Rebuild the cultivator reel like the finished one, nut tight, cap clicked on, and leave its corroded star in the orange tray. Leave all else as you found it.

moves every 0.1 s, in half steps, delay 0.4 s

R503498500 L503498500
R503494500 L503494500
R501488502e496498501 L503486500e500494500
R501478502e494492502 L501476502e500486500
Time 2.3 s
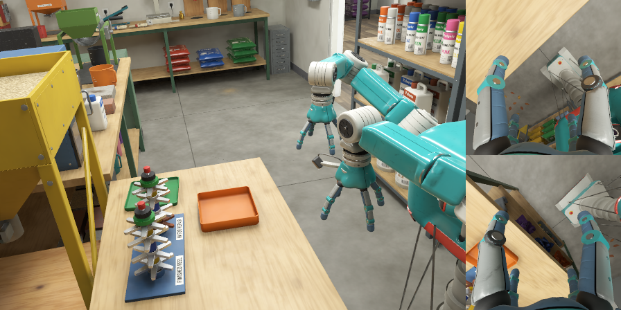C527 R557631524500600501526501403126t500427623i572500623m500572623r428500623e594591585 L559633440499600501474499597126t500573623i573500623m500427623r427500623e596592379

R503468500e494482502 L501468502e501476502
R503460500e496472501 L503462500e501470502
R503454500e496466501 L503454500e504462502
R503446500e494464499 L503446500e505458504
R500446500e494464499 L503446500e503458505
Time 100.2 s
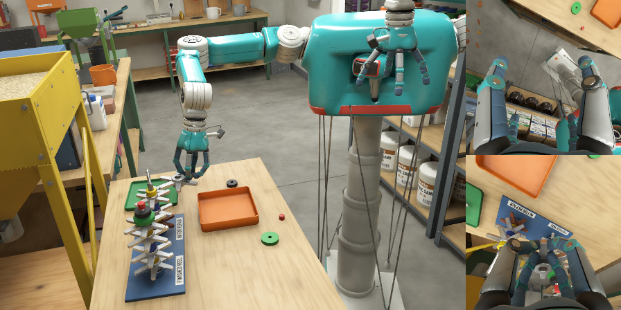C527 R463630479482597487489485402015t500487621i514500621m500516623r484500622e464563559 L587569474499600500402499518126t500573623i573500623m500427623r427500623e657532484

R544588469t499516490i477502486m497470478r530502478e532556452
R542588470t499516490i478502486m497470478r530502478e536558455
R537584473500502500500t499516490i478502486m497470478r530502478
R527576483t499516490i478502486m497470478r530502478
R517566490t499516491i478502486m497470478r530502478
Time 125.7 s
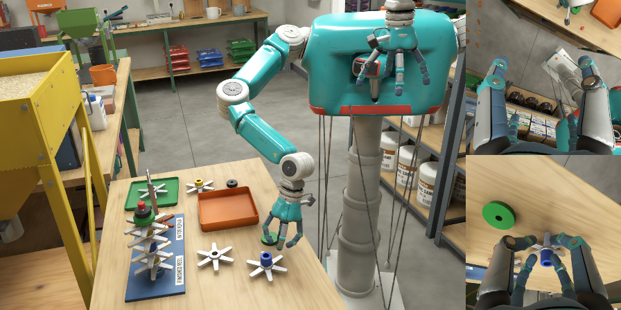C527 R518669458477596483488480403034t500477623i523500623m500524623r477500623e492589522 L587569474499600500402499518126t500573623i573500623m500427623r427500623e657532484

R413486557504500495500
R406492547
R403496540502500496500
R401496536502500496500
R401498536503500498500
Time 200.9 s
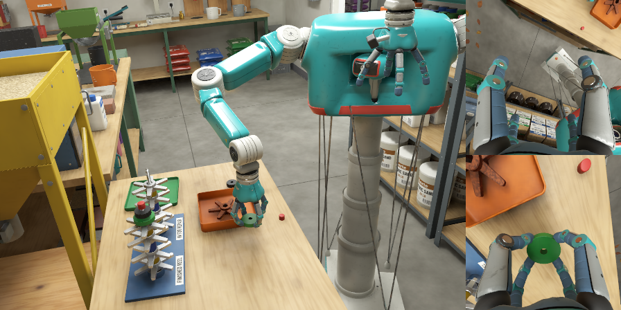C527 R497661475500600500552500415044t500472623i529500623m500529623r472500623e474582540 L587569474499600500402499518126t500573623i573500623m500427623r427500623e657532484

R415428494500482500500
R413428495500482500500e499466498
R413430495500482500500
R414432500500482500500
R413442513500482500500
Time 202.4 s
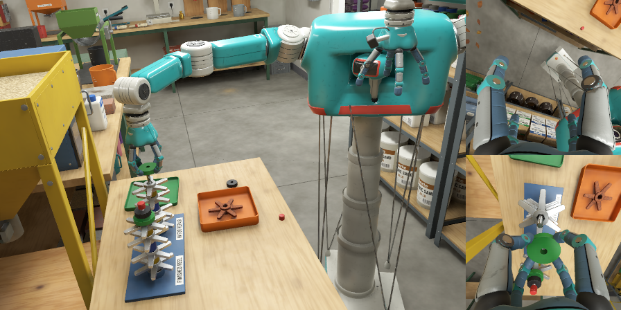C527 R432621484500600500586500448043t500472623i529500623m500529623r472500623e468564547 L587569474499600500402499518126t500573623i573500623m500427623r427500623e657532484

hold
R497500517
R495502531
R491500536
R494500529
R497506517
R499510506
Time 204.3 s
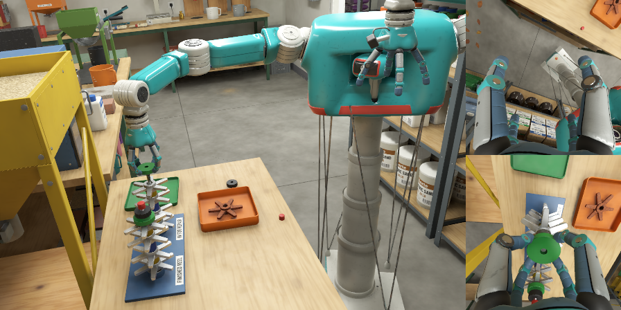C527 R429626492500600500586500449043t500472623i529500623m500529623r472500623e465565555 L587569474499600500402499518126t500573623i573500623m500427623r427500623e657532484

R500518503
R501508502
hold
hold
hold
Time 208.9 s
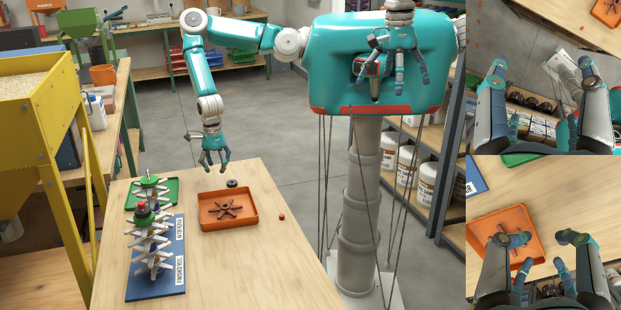C527 R476657543500600500580500560052t500467623i533500623m500533623r467500623e464548590 L587569474499600500402499518126t500573623i573500623m500427623r427500623e657531484

R511512512
R503502505500498500500
hold
hold
hold
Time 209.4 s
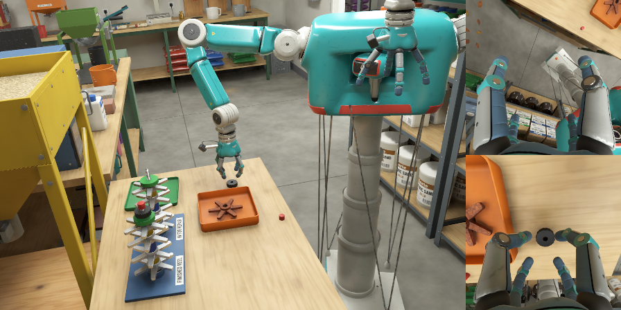C527 R486669554500600500562500579052t500467623i533500623m500533623r467500623e462556590 L587569474499600500402499518126t500573623i573500623m500427623r427500623e657531484

R498512501e499512491
R498526501e497524485
R497534500
R497536502
R498532504
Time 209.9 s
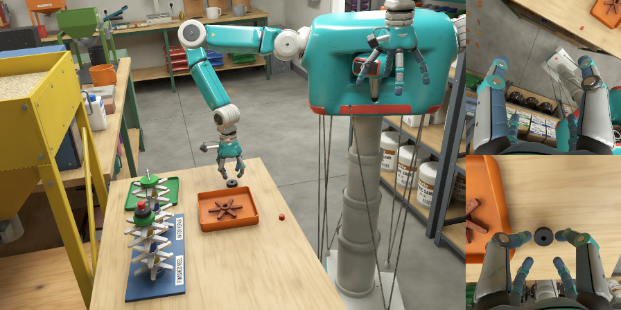C527 R486669554500600500561500579052t500467623i533500623m500533623r467500623e462556590 L587569474499600500402499518126t500573623i573500623m500427623r427500623e657531484

R501524502
R501512502
hold
hold
Rt500503500i496500500m500496500r504500500
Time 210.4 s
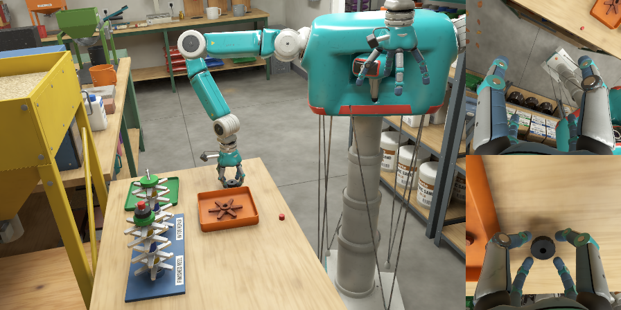C527 R486678555501600500561500579052t500467623i533500623m500533623r467500623e461563587 L587569474499600500402499518126t500573623i573500623m500427623r427500623e657531484

Rt500504500m500495500r505500500
Rt500504500i496500500m500495500r505500500
Rt500504500i496500500m500495500r505500500
Rt500504500i496500500m500495500r505500500
Rt500504500i496500500m500495500r505500500
Rt500504500i496500500m500495500r505500500
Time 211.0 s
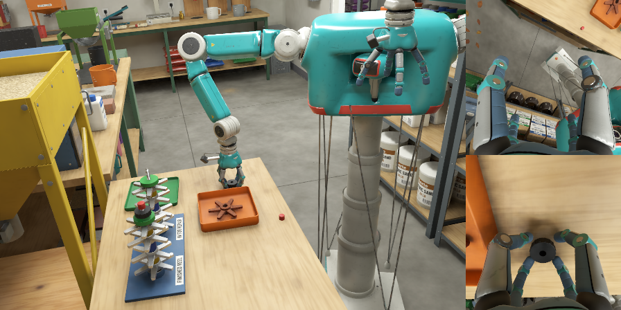C527 R486680555501600500561500579046t500470623i530500623m500529623r470500623e461565587 L587569474499600500402499518126t500573623i573500623m500427623r427500623e657531484

Rt500504500i496500500m500495500r505500500
Rt500499500i496500500m500499500r503500500
Rt500501500i499500500m500497499r502500499
Rt500508497i490500496m500488495r511500495
Rt500514494i481500491m500480490r520500490
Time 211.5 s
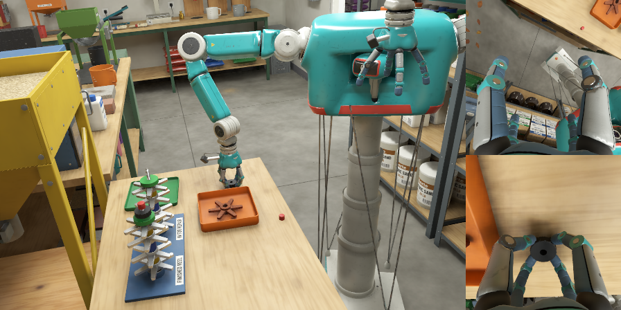C527 R486680555501600500561500579034t500476623i524500623m500523624r477500624e461565587 L587569474499600500402499518126t500573623i573500623m500427623r427500623e657532484

Rt500517492i476500487m500475487r525500487
hold
hold
R500476500i477500489
R499456498
R491446487
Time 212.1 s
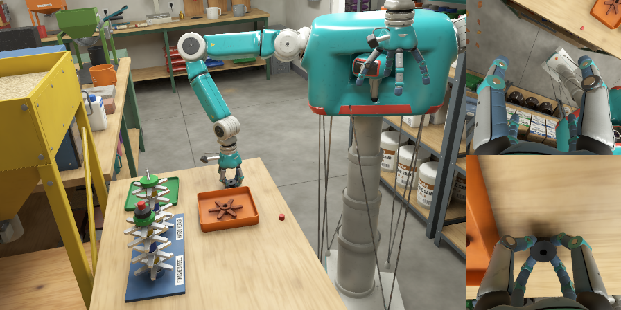C527 R486680555501600500561500579031t500477622i523500622m500521623r478500623e461565587 L587569474499600500402499518126t500573623i573500623m500427623r427500623e657532484

R481442477500502500500
R468436459500506500500
R457432447500508500500
R452426439500508500500
R450424437500510500500
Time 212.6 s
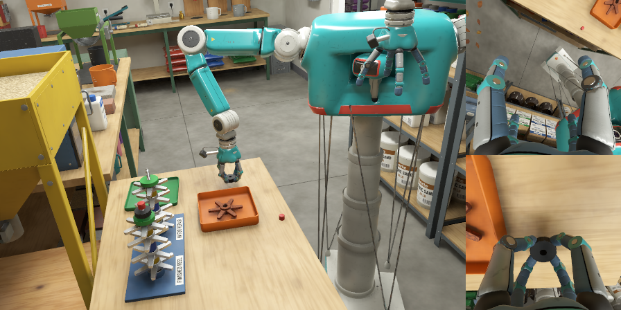C527 R485673553500600500561500579030t500477622i522500622m500521623r479500623e462559588 L587569474499600500402499518126t500573623i573500623m500427623r427500623e657531484

R449422435499510498500
R450422437499508498500
R449422435500508500500
R449422435500510500500
R450422437500510500500
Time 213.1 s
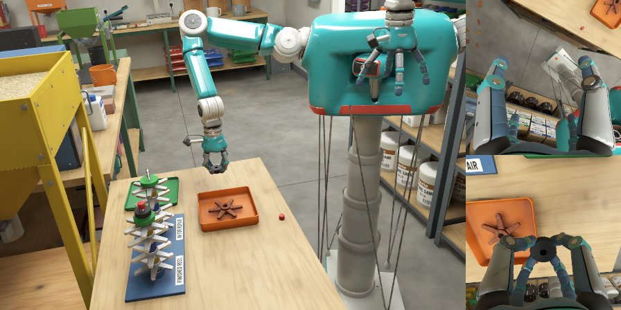C527 R473655539500600500566500575030t500477622i522500622m500521623r479500623e464548589 L587569474499600500402499518126t500573623i573500623m500427623r427500623e657531484

R450422437500508500500
R450424437500508500500
R450428440500508500500
R449442438500508500500
R448458437500508500500
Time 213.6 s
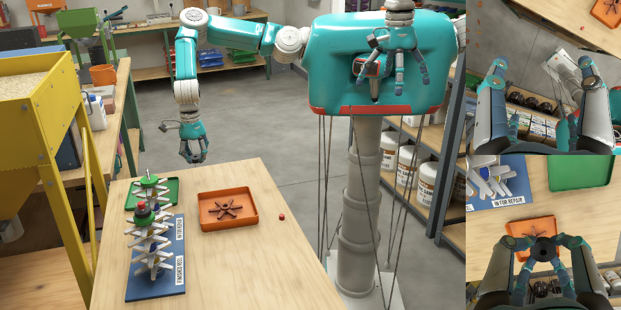C527 R459634521500600500572500569030t500477622i522500622m500521623r479500623e464547586 L587569474499600500402499518126t500573623i573500623m500427623r427500623e657531484

R448484434498508501500
R446504435498508501500
R457514447500508500500
R470514465e512516447
R484506484e506506471
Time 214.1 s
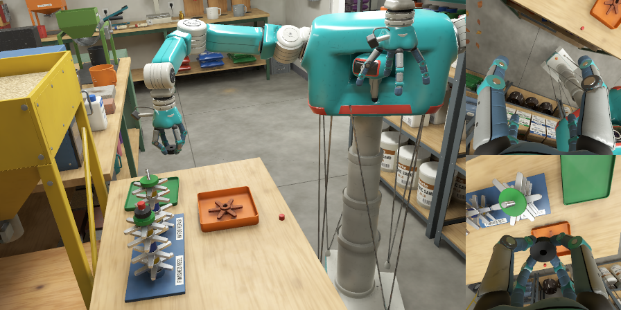C527 R445618504501600500577499563030t500477622i522500622m500521623r479500623e462554573 L587569474499600500402499518126t500573623i573500623m500427623r427500623e657531484

hold
hold
R500498503
hold
hold
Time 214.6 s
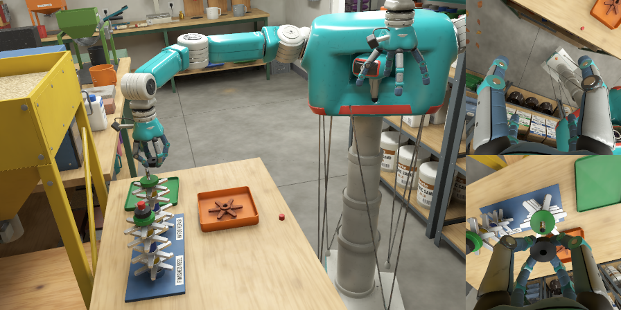C527 R435621491501600500580499560030t500477622i522500622m500521623r479500623e464561557 L587569473499600500402499518126t500573623i573500623m500427623r427500623e657531484

hold
hold
R487498502
R473498504
R473500504
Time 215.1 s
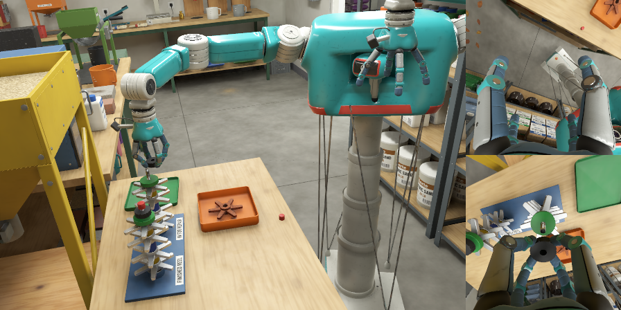C527 R435621491500600500580500559030t500477622i522500622m500521623r479500623e464561557 L587569474499600500402499518126t500573623i573500623m500427623r427500623e657531484

R479502505
R488506504
R497508502
R500510503t500517492r523501489
R500510503
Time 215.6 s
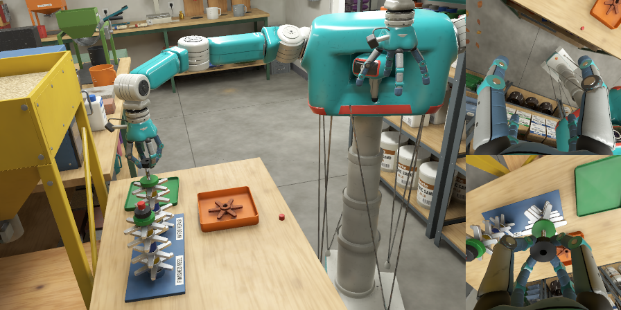C527 R431622491501600500580499559030t500477622i522500622m500521623r479500623e465562555 L587569474499600500402499518126t500573623i573500623m500427623r427500623e657531484

hold
R501500502
hold
hold
hold
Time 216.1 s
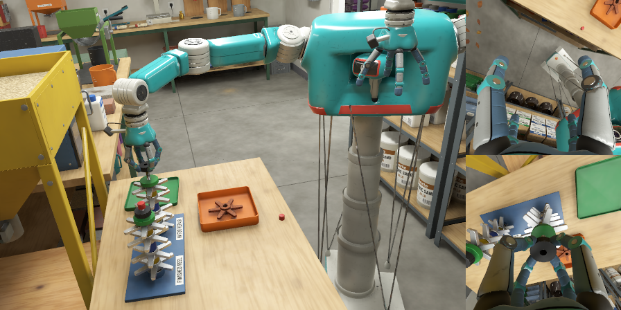C527 R429625492500600500580499560030t500478622i522500622m500521623r479500623e465564554 L587569474499600500402499518126t500573623i573500623m500427623r427500623e657531484

R498512501
R498526501
R501528502
R500520500
hold
hold
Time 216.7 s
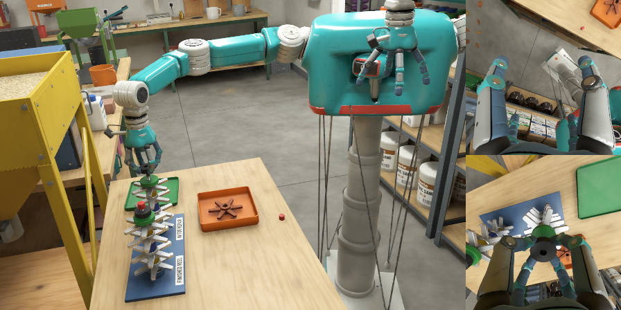C527 R429627492500600500580499559030t500478622i522500622m500521623r479500623e465564554 L587569474499600500402499518126t500573623i573500623m500427623r427500623e657531484

R498502501t500514493i481501491m500479490r520501490
Rt500515493i479501490m500477489r522501489
R498502501500504500500t500516492i478501489m500476488r523501488
R498502501500524500500i478501489m500476487r523501488
R500502500500548500500i478501489r523501488
R499502498500576500500
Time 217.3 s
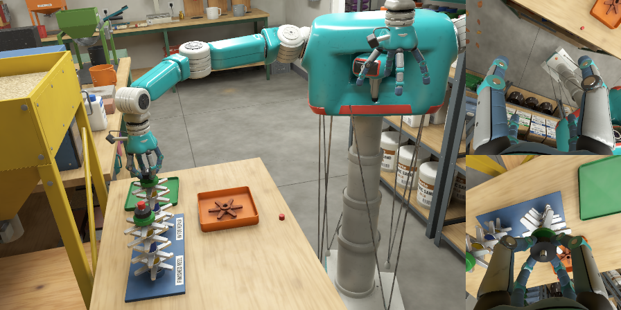C527 R430630492500600500580500559030t500478622i522500622m500522623r478500623e465566554 L587569474499600500402499518126t500573623i573500623m500427623r427500623e657531484

R499502498500596500500
R499502498499606498500i478501489r523501488e499496496
R497502500499608498500i478501489r523501488
R496500498499608498500i478501489r523501488
R496500498500608500500i478501489r523501488
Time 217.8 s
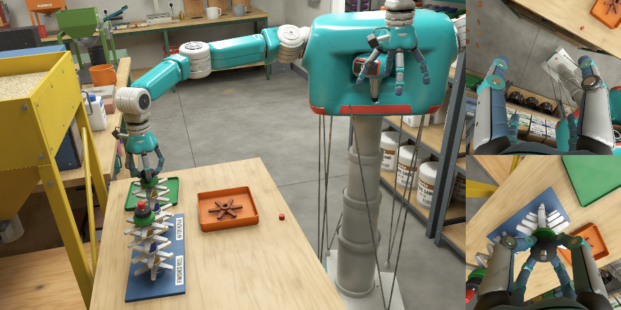C527 R430630492500600500598500521030t500478622i522500622m500522623r479500623e465567554 L587569474499600500402499518126t500573623i573500623m500427623r427500623e657531484

R496502498500608500500i478501489r523501488
R496500498499608498500i477502489r523502489
R494500499499608498500i477502489r522502489e501496494
R494500499499610498500i477502489r522502489
R494500499500608500500i477502489r522502489
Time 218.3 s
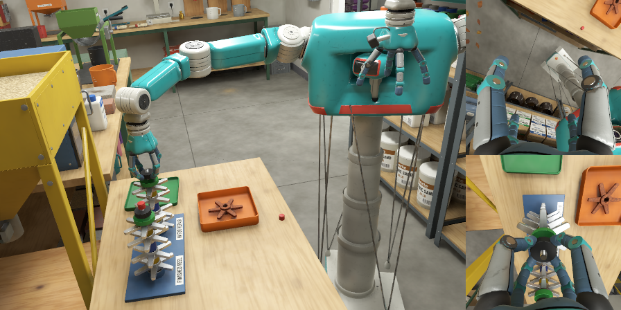C527 R429630492499600500572501431030t500478622i523500622m500521623r479500623e465566554 L587569474499600500402499518126t500573623i573500623m500427623r427500623e657531484

R494500499500608500500i477502489r522502489
R496500501499608498500i477502489r522502489
R494500502497608500500i477502489m501477488r522502489
R494500502500608500500i477502489r522502489e500492503
R494500502500610500500i477502489r522502489
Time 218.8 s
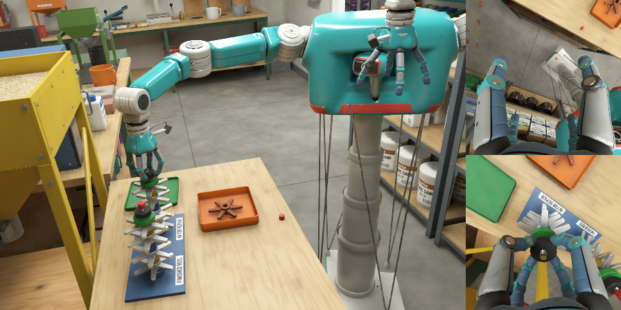C527 R429630492500600501482501402030t500477622i523500622m500521623r479500623e466566553 L587569474499600500402499518126t500573623i573500623m500427623r427500623e657531484

R494500502500610500500i477502489m501477488r522502489
R495500503500608500500i477502488m501477488r522502488
R495500503500608500500i478502488m501477488r523502488
R497500502500608500500i478502488m501477488r523502488
R497500502500608500500i478502489m501477488r523502488
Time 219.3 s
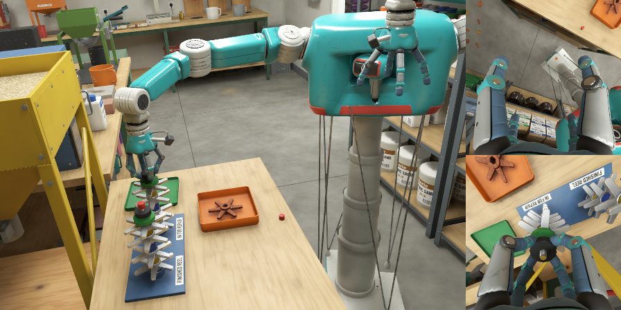C527 R429630492500600501412500452030t500477622i523500622m500521623r479500623e466565553 L587569474499600500402499518126t500573623i573500623m500427623r427500623e657532484

R497500502500610500500i478502489m501477488r523502488e498494501
R498500504500608500500i478502489m501477488r523502488
R500500503500608500500i478502489m501477488r523502488
R498500501500608500500i478502489m501477488r523502488
R498500501500606500500i478502489m501477488r523502488
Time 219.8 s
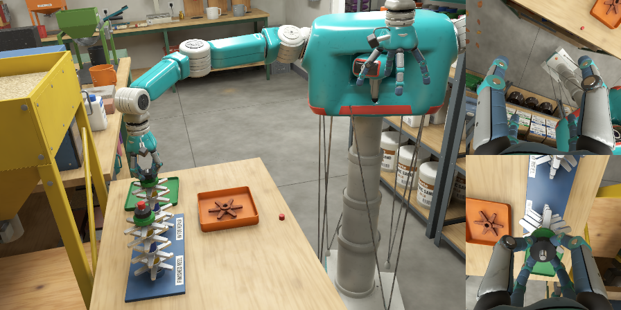C527 R429631492501600500417500555030t500477622i522500622m500521623r479500623e466565553 L587569474499600500402499518126t500573623i573500623m500427623r427500623e657532484

R498500501500588500500i478502489m501477488r523502488
R498500501500566500500i478502489m501477488r523502488e500494500 Le501500502
R498498501500536500500i478502489m501477488r523502488
R498498501500514500500t500517492i478502489m501477488r523502488
Ri478502489m501477488r523502488
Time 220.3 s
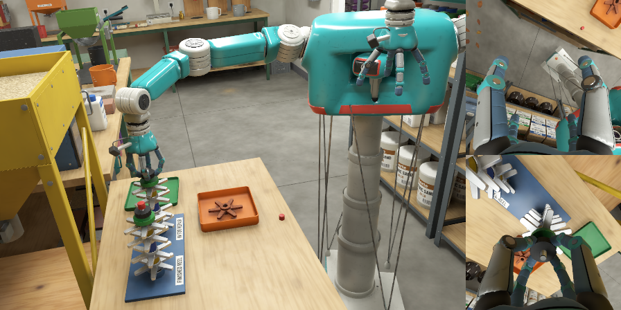C527 R430631492500600500498500600030t500477622i522500622m500521623r479500623e465564554 L587569474499600500402499518126t500573623i573500623m500427623r427500623e657531484

Ri478502489m501477488r523502488
Rt500513494i483501493m500482492r518501492
R498500501500496500500t500504498i494501498m500494498r506501498
R498500501500492500500t500499500i501500500m500501500r499500500
R500500503500488500500t500498500i502500500m500502500r498500500
R500500503500478500500t500497500i503500500m500503500r497500500
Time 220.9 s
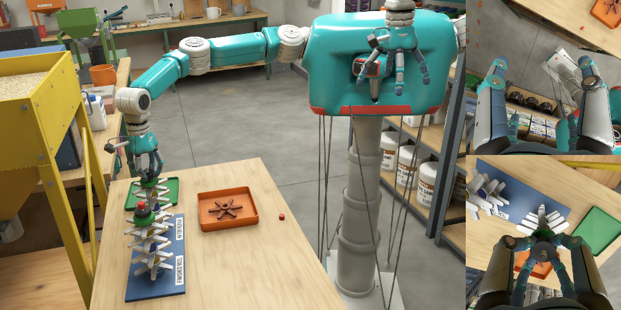C527 R430631492500600500520500598030t500478622i522500622m500521623r478500623e465563554 L587569474499600500402499518126t500573623i573500623m500427623r427500623e657531484

R498498501500444500500t500496500i504500500m500503500r497500500
R498496501498412501500i503500500r497500500
R501496502498396501500t500499500
R501498502500394500500m500503500r498500500
R501498502500394500500t500499500i501500500e499498498
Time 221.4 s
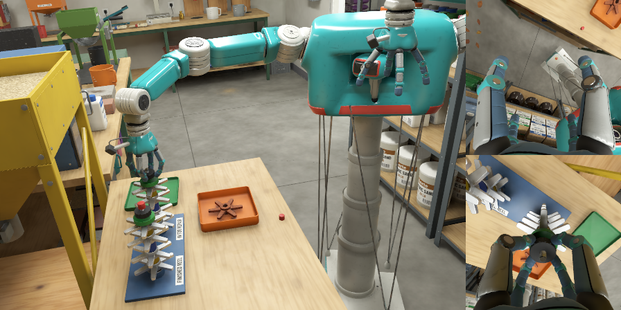C527 R429631492500600500505500600037t500474622i525500623m500525623r475500623e465564554 L587569474499600500402499518126t500573623i573500623m500427623r427500623e657531484

R501496502498394501500r498500500
R501494502498392501500i502500501
R501498502500392503500t500499501m500501500
R500498500500394503500i501500500
R500498503500394500500
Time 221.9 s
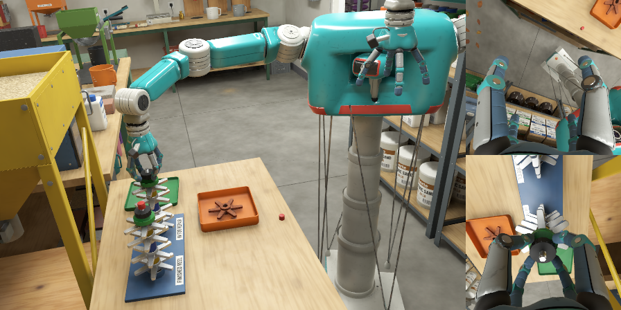C527 R429631492500600500422500562043t500472622i528500623m500528623r472500623e466565554 L587569474499600500402499518126t500573623i573500623m500427623r427500623e657531484

R500496503500392500500
R501496502501392502500e500496497
R500496500500392503500
R500496500498394501500
R501498502500394500500
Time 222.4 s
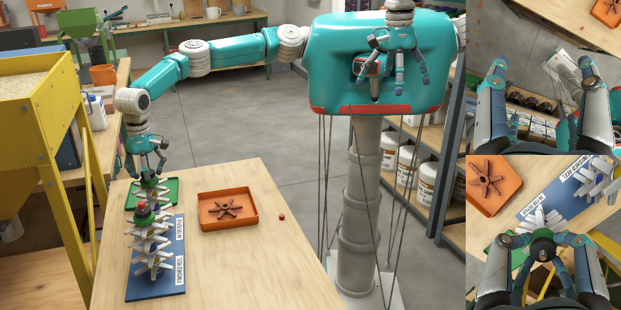C527 R429631492500600500405500468045t500470623i529500623m500529623r470500623e465565554 L587569474499600500402499518126t500573623i573500623m500427623r427500623e657531484

R501496502501392502500
R501496502501394502500
R500496503500394500500
R500498503500394500500e500496500
R500498503498394501500
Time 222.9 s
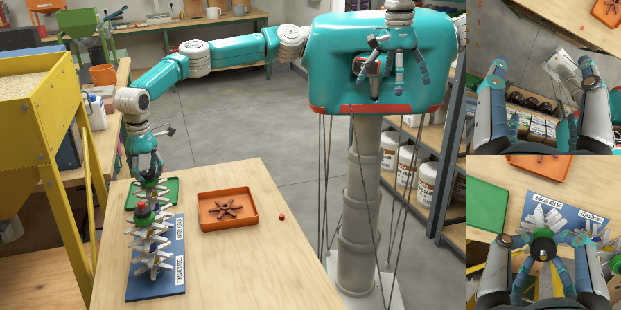C527 R429631492500600500475500403045t500470623i529500623m500529623r470500623e465565554 L587569474499600500402499518126t500573623i573500623m500427623r427500623e657531484

R500496500498394501500
R501496502500392503500
R501496502501392502500
R498496501500394500500
R500498500500394500500
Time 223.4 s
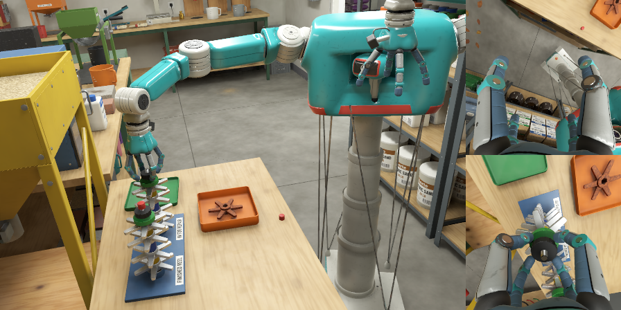C527 R429630492500600500567500426045t500470623i529500623m500529623r470500623e465565554 L587569474499600500402499518126t500573623i573500623m500427623r427500623e657531484

R501498502498394501500e498496501
R501496502498394501500
R500494503498396501500
R501496502501412502500
R500498503501436502500
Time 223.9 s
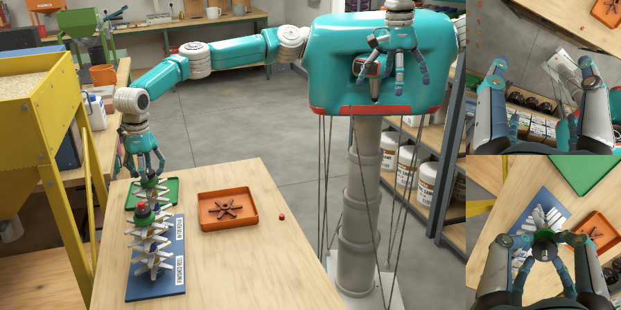C527 R429630491500600500599500516045t500470623i529500623m500529623r470500623e465567554 L587569474499600500402499518126t500573623i573500623m500427623r427500623e657531484

R501498502500466500500
R500498503
hold
hold
R501496502500504500500t500505500i496500500m500496500r505500500
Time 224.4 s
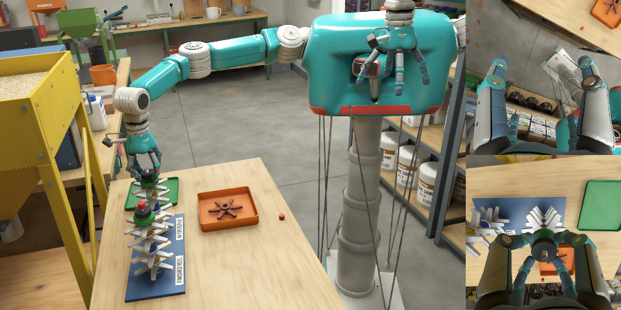C527 R429630491500600500560500580045t500470623i529500623m500529623r470500623e465567554 L587569474499600500402499518126t500573623i573500623m500427623r427500623e657531484

R501496502500508500500t500506500m500495500r506500500
R501496502498508501500t500506500i496500500m500495500
R500498503498510501500t500506500i496500500m500497500r506500500
R500498503500510500500t500506499i496500500m500500499r501500499
R498498501502514499500t500501499i495500500r501500499
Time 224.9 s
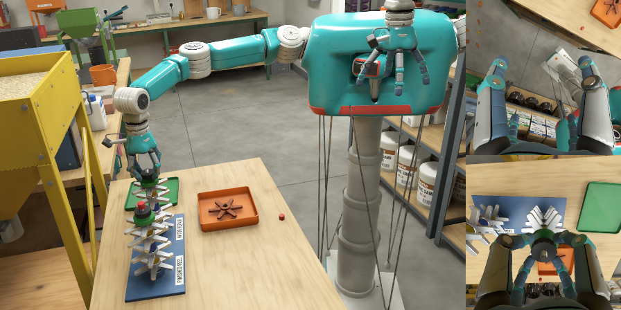C527 R429630492500600500560500580041t500473623i528500623m500528623r472500623e465567554 L587569474499600500402499518126t500573623i573500623m500427623r427500623e657531484

R501498502500530500500t500505498i495500498m500491497r509500497
R501498502500550500500t500511495i487500494m500481493r518500493
R501498502499578498500t500513495i483500492m500479492r520500492
R501496502499598498500e500494500 Le500500500
R501496502500608500500t500512495m500482493
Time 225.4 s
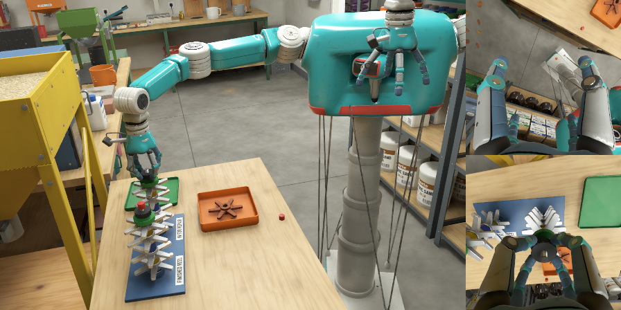C527 R429630491500600500569500572036t500478623i524500623m500528623r475500623e465567554 L587569474499600500402499518126t500573623i573500623m500427623r427500623e657531484

R500496500500610500500i483500492
R502496499499612498500t500512494m500481492r518500492
R502496499499612498500t500514493i480500490m500478490r520500490
R502496499499610498500t500516492i478500489m500476489r522500489e502494496 Le500500500
R500496497499610498500i477500488m500475488r524500488
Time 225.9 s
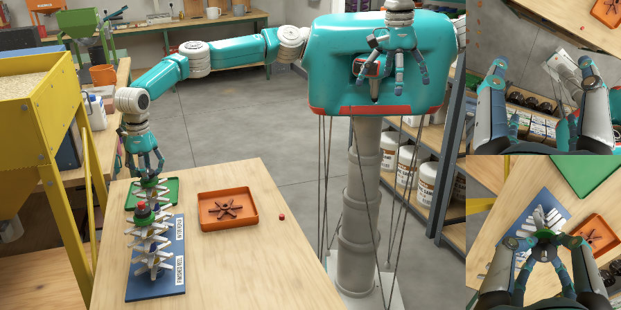C527 R429630492500600500600500499032t500480623i523500623m500525623r478500623e465566554 L587569474499600500402499518126t500573623i573500623m500427623r427500623e657531484

R500496497499612498500
R500496497499610498500
R499496496500610500500
R498496497500610500500
R498496497499612498500e501496494
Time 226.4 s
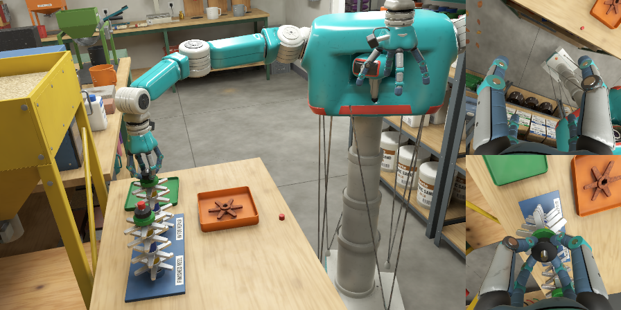C527 R429630492500600500551500414031t500480623i523500622m500524623r478500623e465565554 L587569474499600500402499518126t500573623i573500623m500427623r427500623e657531484

R498496497499612498500
R498496497500612500500
R496496498498610501500
R496496498498610501500
R494496499497612500500e500494497 Le501500502
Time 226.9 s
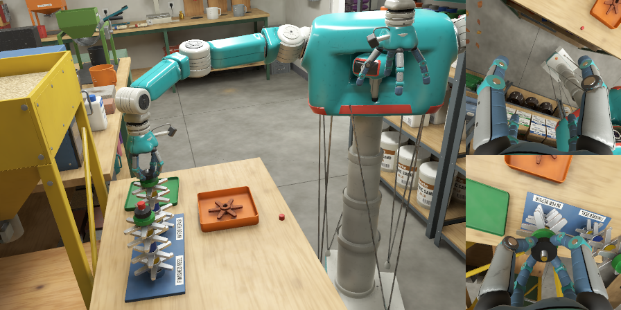C527 R430630492500600501453501412031t500479623i523500622m500524623r478500623e465565554 L587568474499600500402499518126t500573623i573500623m500427623r427500623e657531484

R494496499499612498500
R494496499500612500500
R496496501500610500500
R496496501498612501500
R496496501498612501500
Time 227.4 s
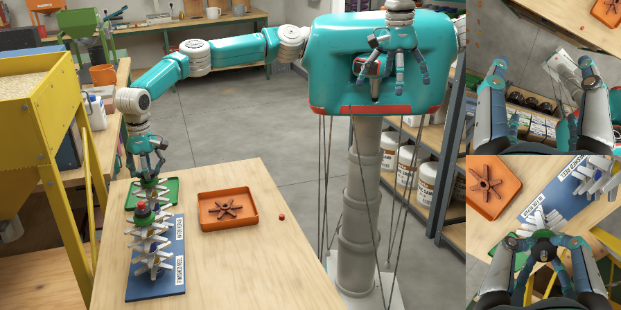C527 R430631492501600501400501494031t500479623i522500622m500524623r478500623e466565553 L587569474499600500402499518126t500573623i573500623m500427623r427500623e657531484

R496496501500612500500e499494498
R497496502500610500500 Le500508497
R497496502500608500500
R497496502500590500500
R497496502500566500500
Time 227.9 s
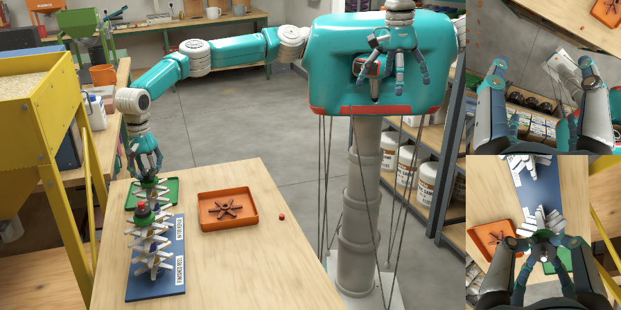C527 R430631491500600500443500582031t500479623i522500622m500524623r478500623e466565553 L587569474499600500402499518126t500573623i573500623m500427623r427500623e657531484

R498496504498536501500
hold
hold
hold
R500496503500496500500t500509496i488500495m500487495r513500495
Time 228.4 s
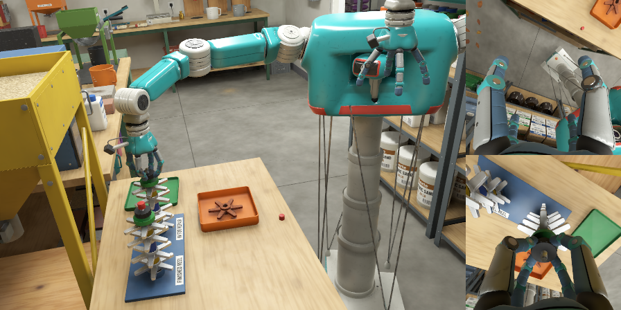C527 R429631491500600500519500598031t500480623i522500622m500524623r478500623e466564553 L587569474499600500402499518126t500573623i573500623m500427623r427500623e657532484

R500496503500490500500t500501500i499500500m500499500r501500500
R500496503500486500500t500499500i501500500m500501500r499500500
R500498503500476500500t500497500i502500500m500502500r498500500
R500498503500444500500t500497499i503500499m500503499r497500499e500496497 Le500500500
R500498503500412503500t500494500i506500500m500505500r495500500
R500496503500398503500t500493500r495500499
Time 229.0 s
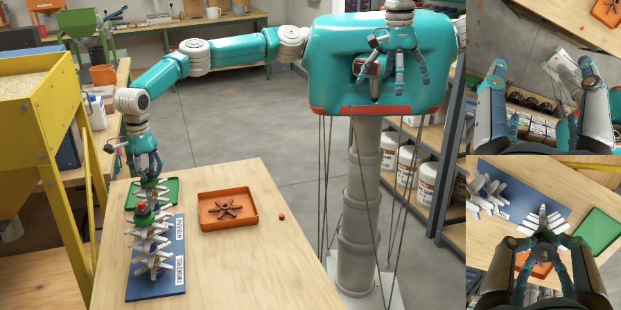C527 R429631491500600500518500598033t500479623i523500623m500525623r477500623e466564553 L587569474499600500402499518126t500573623i573500623m500427623r427500623e657532484

R501496502498394501500t500496500i503500500m500501500
R501498502500392500500i501500500r499500500
R501498502500392500500
R500498500500394500500
R500496500498394501500e499498498
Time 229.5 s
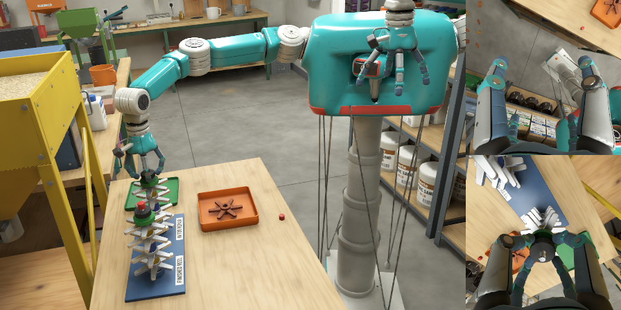C527 R429630492500600500461500592045t500472623i529500623m500530623r471500623e466564553 L587569474499600500402499518126t500573623i573500623m500427623r427500623e657532484

R501498502500392503500
R500496503500392503500
R501498502500394500500
R501498502500394500500
R501498502500394500500e500496500
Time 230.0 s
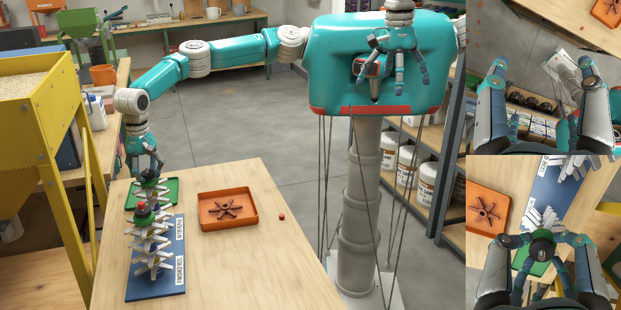C527 R429631491500600500401500517046t500470623i529500623m500530623r470500623e466565553 L587569474499600500402499518126t500573623i573500623m500427623r427500623e657532484

R500496503501394502500
R500494503500394503500
R501496502498392501500
R500498503500392500500
R501498502500394500500
